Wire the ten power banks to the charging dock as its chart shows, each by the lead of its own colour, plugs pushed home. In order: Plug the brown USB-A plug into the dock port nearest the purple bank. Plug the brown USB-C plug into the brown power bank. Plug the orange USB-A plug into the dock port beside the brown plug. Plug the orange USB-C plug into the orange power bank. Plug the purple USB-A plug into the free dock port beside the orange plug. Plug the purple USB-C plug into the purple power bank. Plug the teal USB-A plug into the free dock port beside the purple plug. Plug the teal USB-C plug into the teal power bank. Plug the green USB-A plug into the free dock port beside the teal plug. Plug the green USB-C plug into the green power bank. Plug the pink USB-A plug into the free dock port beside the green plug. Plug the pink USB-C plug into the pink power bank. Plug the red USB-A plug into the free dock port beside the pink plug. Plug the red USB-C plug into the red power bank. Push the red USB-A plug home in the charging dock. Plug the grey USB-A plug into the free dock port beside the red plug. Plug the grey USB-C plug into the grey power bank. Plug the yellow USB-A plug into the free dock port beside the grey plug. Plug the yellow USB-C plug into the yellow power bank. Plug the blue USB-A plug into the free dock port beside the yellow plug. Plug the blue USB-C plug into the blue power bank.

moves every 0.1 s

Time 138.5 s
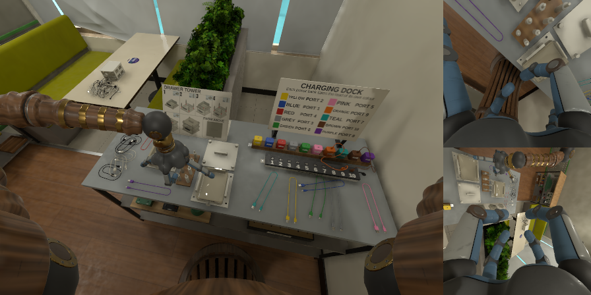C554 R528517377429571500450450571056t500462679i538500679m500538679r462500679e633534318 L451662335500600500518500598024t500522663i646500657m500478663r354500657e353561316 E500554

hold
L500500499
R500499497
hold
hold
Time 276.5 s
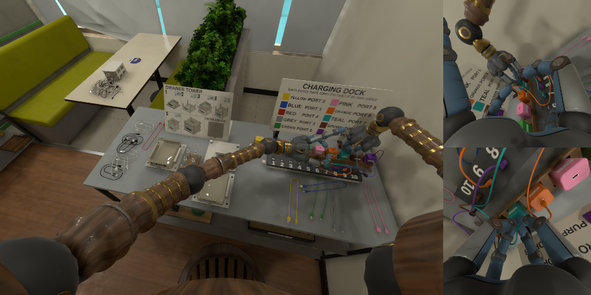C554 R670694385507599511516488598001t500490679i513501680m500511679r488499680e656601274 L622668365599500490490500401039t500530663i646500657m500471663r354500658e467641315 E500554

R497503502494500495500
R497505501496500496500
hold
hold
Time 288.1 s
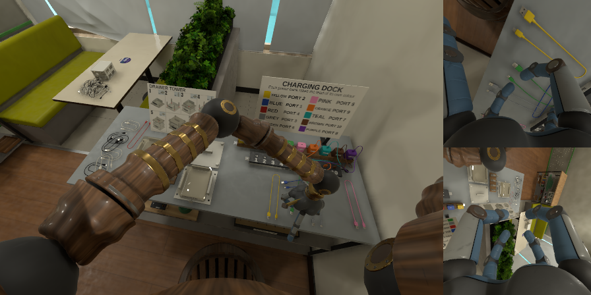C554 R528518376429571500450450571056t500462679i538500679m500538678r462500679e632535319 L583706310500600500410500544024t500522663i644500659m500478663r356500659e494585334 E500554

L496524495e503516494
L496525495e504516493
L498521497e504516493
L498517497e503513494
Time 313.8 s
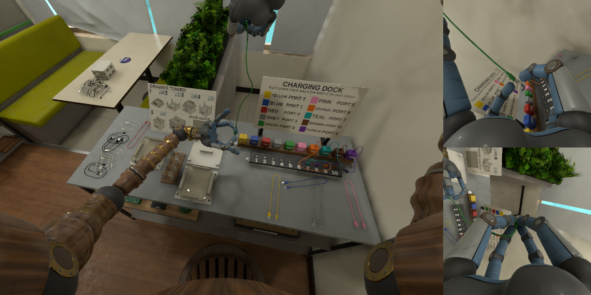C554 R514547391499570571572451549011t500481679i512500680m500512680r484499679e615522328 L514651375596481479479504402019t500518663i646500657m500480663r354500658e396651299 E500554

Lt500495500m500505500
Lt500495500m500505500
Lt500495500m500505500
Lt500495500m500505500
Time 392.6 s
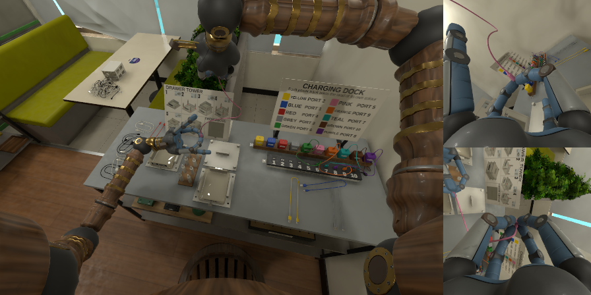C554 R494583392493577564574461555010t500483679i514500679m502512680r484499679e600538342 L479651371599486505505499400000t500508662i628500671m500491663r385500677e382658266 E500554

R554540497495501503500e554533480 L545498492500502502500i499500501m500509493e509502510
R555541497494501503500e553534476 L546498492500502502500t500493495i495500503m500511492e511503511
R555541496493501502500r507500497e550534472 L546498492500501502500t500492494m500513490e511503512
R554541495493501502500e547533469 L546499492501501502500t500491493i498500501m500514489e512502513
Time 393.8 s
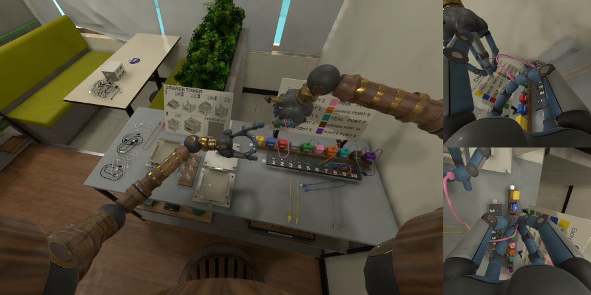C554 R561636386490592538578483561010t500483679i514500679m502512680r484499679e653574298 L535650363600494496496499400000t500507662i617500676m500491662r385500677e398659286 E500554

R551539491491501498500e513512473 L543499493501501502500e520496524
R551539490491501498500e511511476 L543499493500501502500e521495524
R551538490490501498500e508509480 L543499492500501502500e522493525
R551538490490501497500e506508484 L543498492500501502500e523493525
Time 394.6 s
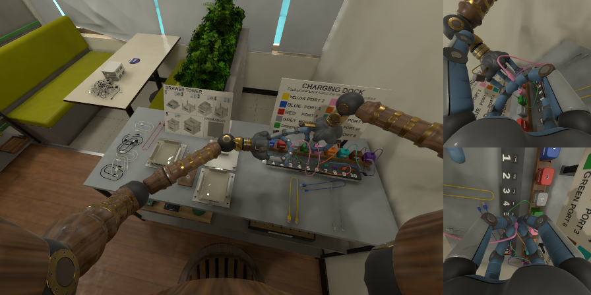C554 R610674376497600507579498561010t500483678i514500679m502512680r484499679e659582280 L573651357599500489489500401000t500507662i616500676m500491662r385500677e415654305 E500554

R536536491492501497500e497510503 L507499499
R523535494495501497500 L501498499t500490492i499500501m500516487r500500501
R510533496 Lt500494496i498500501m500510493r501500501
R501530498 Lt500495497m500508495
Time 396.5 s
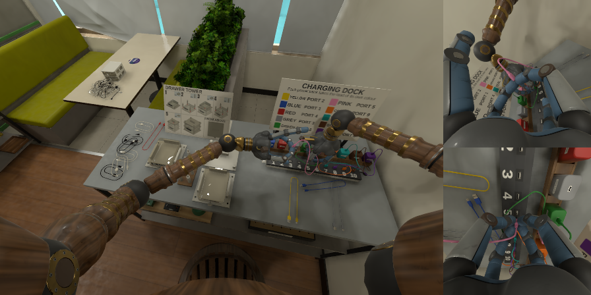C554 R618695374501600501580499561010t500483679i514500679m502512680r484499679e657592282 L573650357600500490490500400000t500508663i615500677m500491663r385500677e416653306 E500554

L499499498
hold
R499500499t500505498i493498497r509500496
R499506500499500503500t500508496i489498494m498493496r513500493
R500513502497501506500
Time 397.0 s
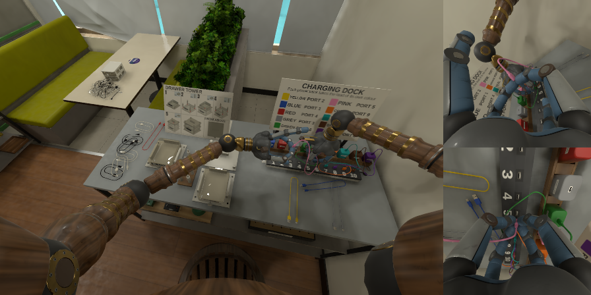C554 R618697374499600500580501560009t500483679i514500679m502512680r484499679e656593282 L573650357600500490490500400000t500508663i615500677m500491663r385500677e416653306 E500554

R501515502496500507500i488498493
R501514501496500507500i490500495m498488493r512501494
R501510500497500505500
R500506499
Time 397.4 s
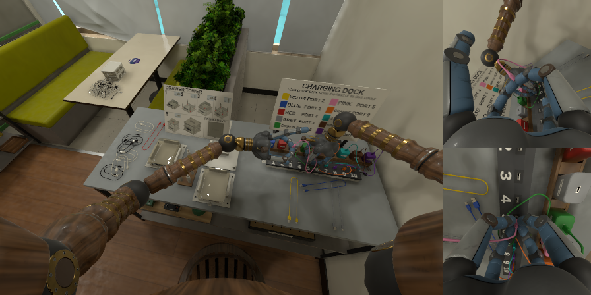C554 R618703374489599494579513560009t500483678i514500678m502512679r484499679e654599283 L573650357600500490490500400000t500508663i615500677m500491663r385500677e416653306 E500554

R500502500
R501500500
R501499500501500498500e499497505
R501499500502500497500
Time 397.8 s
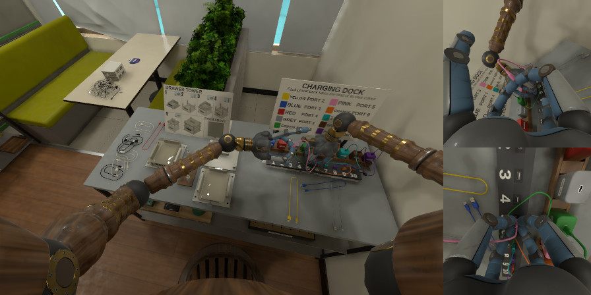C554 R619704375489599494579512560009t500483678i514500679m502512679r484499679e654599284 L573650357600500490490500400000t500508663i615500677m500491663r385500677e416653306 E500554

R500499499504500496500i489500494m498487493r512501493
R498500497505501495500t500508496i487500493m498486492r514501492
R497501496505501494500t500509495i486500492m498484491r515501491
R496501495505500494500t500510495i485500491m498484490r516501491
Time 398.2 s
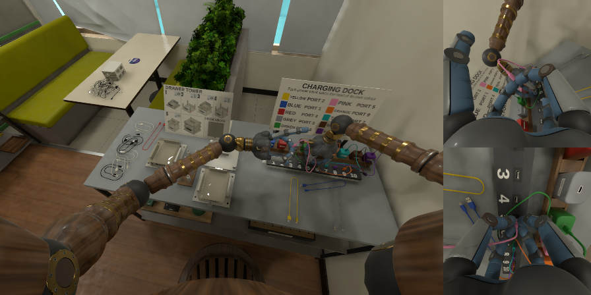C554 R619704375496600500580503560008t500484678i514500679m502511679r485499679e655598282 L573650357600500490490500400000t500508663i615500677m500491663r385500677e416653306 E500554

R496501496504500495500
R496502496503500497500
R497502497502500498500
R498501498
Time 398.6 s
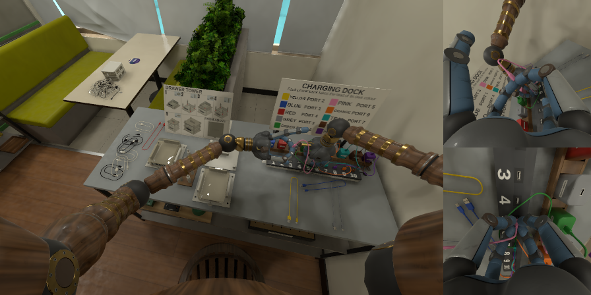C554 R618705374501600505580496560007t500484678i514501678m502511679r485499679e656598280 L573650357600500490490500400000t500508663i615500677m500491663r385500677e416653306 E500554

hold
hold
R499501499498500500500t500511494i484499490m498482489r518501489
R499502500497500501500t500512493i482499489m498480488r519501488
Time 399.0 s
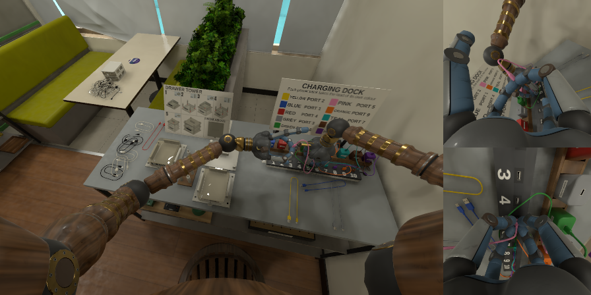C554 R618705374502600504580496560007t500484678i514501678m502511679r485498679e655598281 L573650357600500490490500400000t500508663i615500677m500491663r385500677e416653306 E500554

R499505500r520502488
R499508499e497503505
R499508498
R499510498
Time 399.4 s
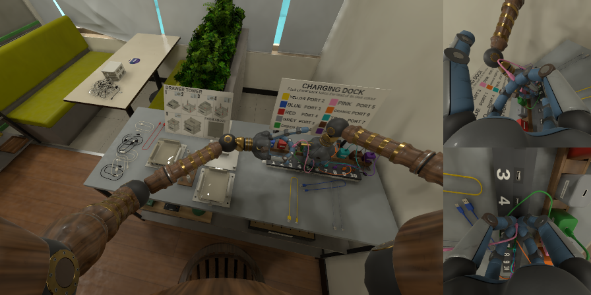C554 R618706374501600503580498560007t500484678i513501678m502511679r485498679e655598282 L574650357600500490490500400000t500508663i615500677m500491663r385500677e416653306 E500554

R499510498
R499508499
R499506499
R499504498
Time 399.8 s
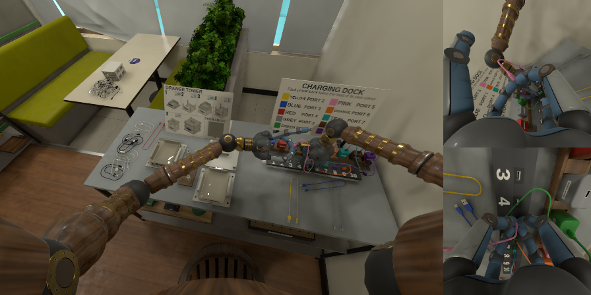C554 R618707375501600502580498560007t500484678i513501678m502510679r485498679e655599283 L574650357600500490490500400000t500508663i615500677m500491663r385500677e416653306 E500554

R499501498
R499497498
R499496499
Rt500510494i484499491m498483489r517502490
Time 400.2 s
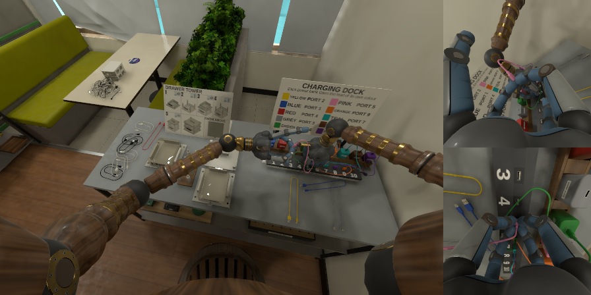C554 R618706374501600502580498560007t500484678i514501678m502511679r485498679e655598282 L573650357600500490490500400000t500508663i615500677m500491663r385500677e416653306 E500554

Rt500511494i482499490m498481488r519502489
Rt500512493i481499489m498480487r520502488
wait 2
Rt500509494i485499490m498484489r516502490
Rt500497498i500499496m498501496r501502496
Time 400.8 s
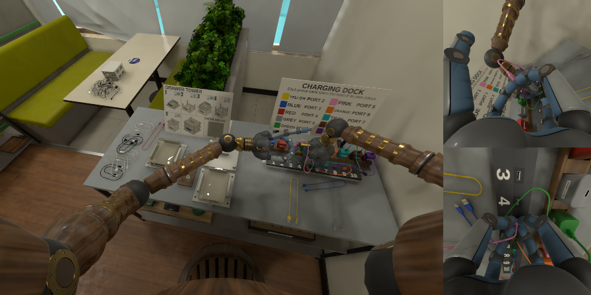C554 R618706374501600502580498560008t500484678i514500678m502511679r484498679e655598282 L573650357600500490490500400000t500508663i615500677m500491663r385500677e416653306 E500554

Rt500482501i518499500m498523502r484502500
Rt500484500i524500501m498523501r478502500
R499497498t500482502i524500503m499525502r477501502
R499499498t500492501i513500502m500513500r487500501
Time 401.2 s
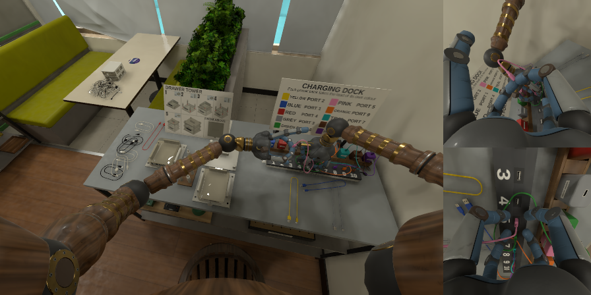C554 R618706374501600502580498560050t500464679i536500679m500534679r464500679e655598282 L573650357600500490490500400000t500508663i615500677m500491663r385500677e416653306 E500554

Ri504500501
Rt500499500m500502500
hold
R499497499
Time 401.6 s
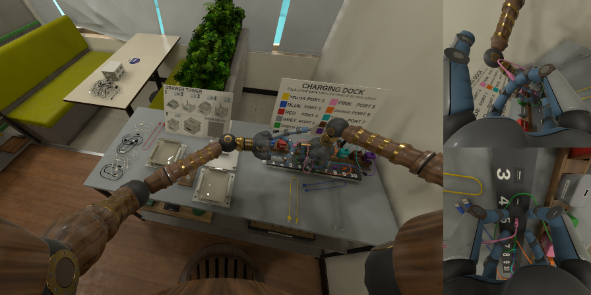C554 R618706374501600502580498560056t500462679i538500679m500538679r462500679e655598282 L573650357600500490490500400000t500508663i615500677m500491663r385500677e416653306 E500554

R499494499
R499489499
R499481499
R499471499r501500500e504483503
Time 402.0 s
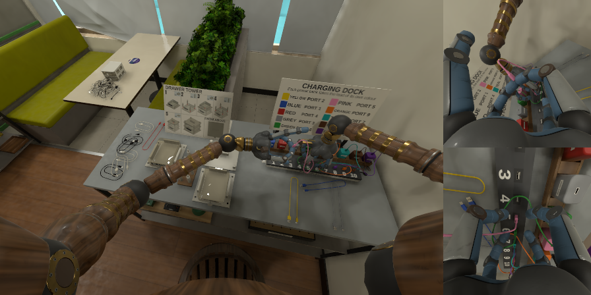C554 R618700374501600503580498560056t500462679i538500679m500538679r461500679e656596281 L573650357600500490490500400000t500508663i615500677m500491663r385500677e416653306 E500554

R500461498e506477502
R501454499e507475499 L498499499
R501448499e507473498 L499500503
R503442499499500500500e506469500 L501502508
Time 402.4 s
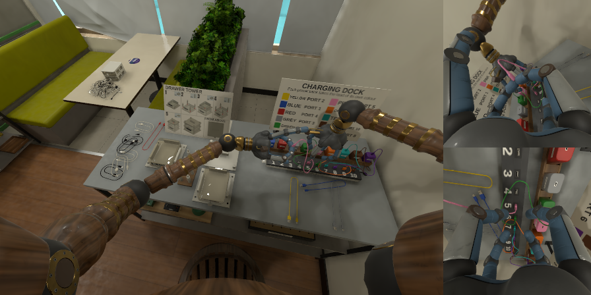C554 R619679374501600503580497560056t500462679i538500679m500538679r462500679e659584280 L574651358600500490490500400000t500508663i615500677m500491663r385500677e416653306 E500554

R505438499e506468498 L502504514
R505437499e505466498 L503505519
R504436499e504466497 L504505522
R505436499e502467499 L503506523
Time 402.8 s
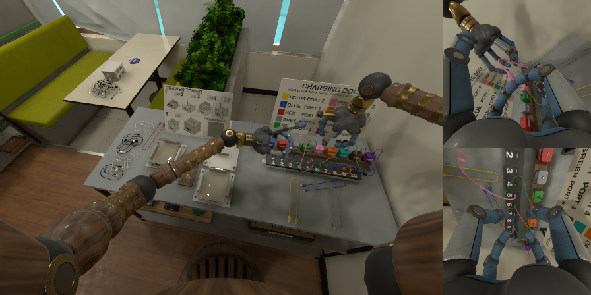C554 R621652374501600503580497560056t500462679i538500679m500538679r462500679e662570277 L575654367599500490490500401000t500508663i615500677m500491663r385500677e421652309 E500554

R500439499499499501500e501472500 L503506523
R491444500500496504500e499477502 L503506522
R477452502500493508500e498485505 L503504518t500494495m500509493
R460463503501490512500e496498511 L502504512m500508494
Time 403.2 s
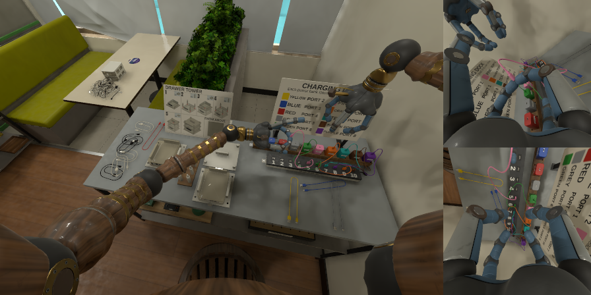C554 R615629374493600503575503566056t500462679i538500679m500538679r462500679e662558276 L577656376599500490490500401000t500508662i615500677m500491663r385500677e428648314 E500554

R448471505501488513500 L500500507
R441478504502488513500 L499500502t500495496
R443488503502490511500e492516522
R452502502502493509500e493515518
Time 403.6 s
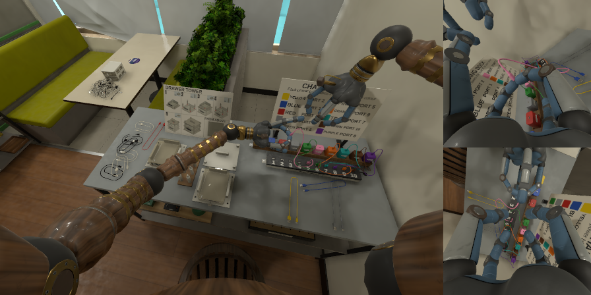C554 R591622376476597503562513577056t500462679i538500679m500538679r462500679e660562282 L577657378600500490490500400000t500508662i615500677m500491663r385500677e429648315 E500554

R464517502501496506500
R477531501500498503500 L499499498
R485533500
R491526499
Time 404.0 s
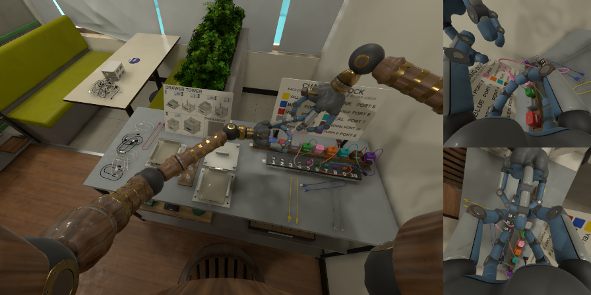C554 R582634377472596502559515579056t500462679i538500679m500538679r462500679e658570287 L578656377600500490490500400000t500508662i615500677m500491663r385500677e429648315 E500554

R495514499
R497504499501500500500
hold
hold
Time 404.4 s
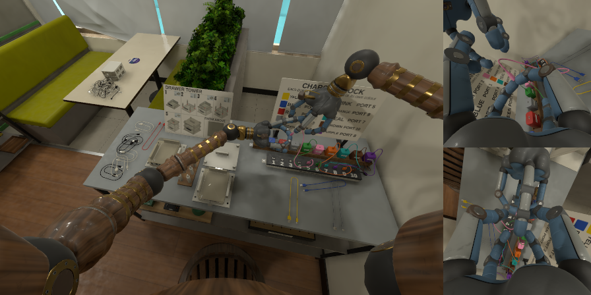C554 R581637377472596503559515579056t500462679i538500679m500538679r462500679e658573287 L577656377600500490490500400000t500508662i615500677m500491663r385500677e429648315 E500554

hold
hold
R498504499t500505500i494500500m500495500r504500500
R496508498500500501500
R494513499t500505500i494500499m500495500r505500500e498507503
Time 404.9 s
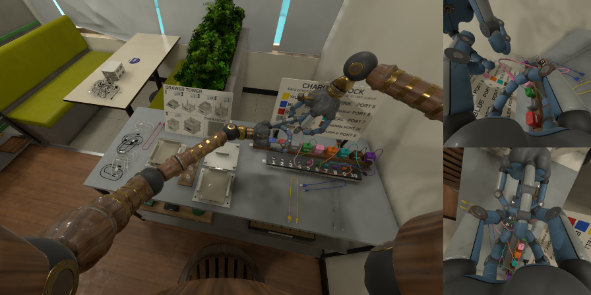C554 R580639377471596503559515579050t500466679i534500679m500535679r465500679e658574287 L577656377600500490490500400000t500508662i615500677m500491663r385500677e429648315 E500554

R494517499501500501500t500505500i494500499m500495500r505500500
R493519499t500505500i494500500m500495500r505500500
R493518499t500505500m500495500r505500500
R494514499t500505500i495500500m500494500r505500500
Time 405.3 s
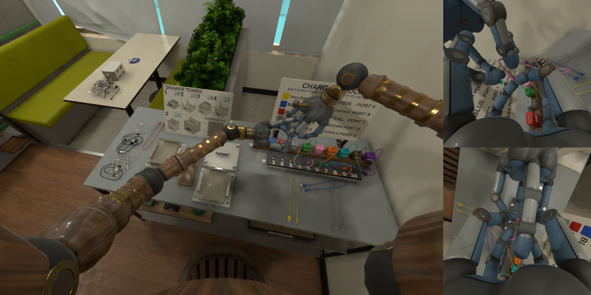C554 R578647377470595504559515579038t500472679i528500679m500529679r470500679e657579288 L577656377600500490490500400000t500508662i615500677m500491663r385500677e429648315 E500554

R495510499501500501500t500505500i494500500m500495500r505500500
R497504499t500505500i494500500m500494500r505500500
Rt500505500i494500500m500494500r505500500
Rt500505500i494500500m500494500r505500500
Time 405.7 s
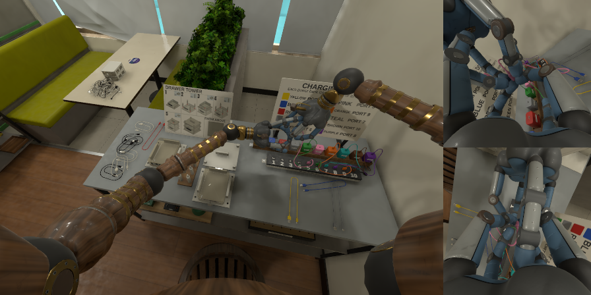C554 R577650377469595504559515579026t500478679i522500679m500523679r476500679e657581287 L577656377600500490490500400000t500508662i615500677m500491663r385500677e429648315 E500554

Rt500505500i494500500m500494500r505500500
Rt500505500i494500500m500494500r505500500
Rt500505500i494500500m500494500r506500500
Rt500506500i493500499m500493499r506500500
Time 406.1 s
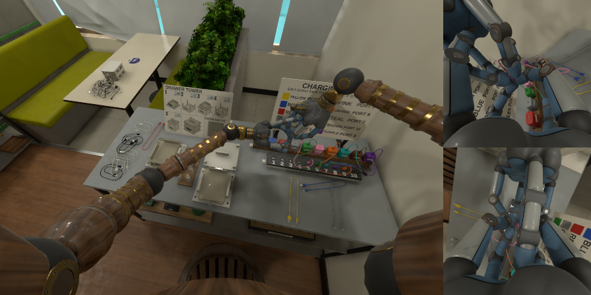C554 R577650377469595504559515579015t500483679i516500680m500518680r481500679e657581287 L577656377600500490490500400000t500508662i615500677m500491663r385500677e429648315 E500554

Rt500506500i493500499m500493499r506500500
Rt500506500i498500499m500493499
Rt500502499i496500498m500496498r504500498
Rt500504497i491499495m501492495r509500495 Lt500494495m501510492
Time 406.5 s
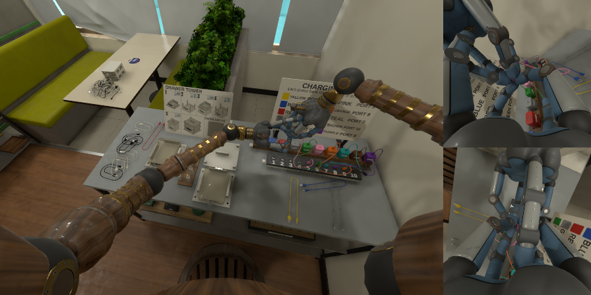C554 R577649378469595504559515579006t500488680i513500680m500513681r484500681e657581287 L577656377600500490490500400000t500508662i615500677m499491663r385500677e429648315 E500554

Rt500504496i490499495 Lt500492494m501512490
Rt500503498i492500496m500495497r506500497
Rt500503498i493500496
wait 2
Rt500506497i489500494m500491495r510501494 Lt500496497m500506496
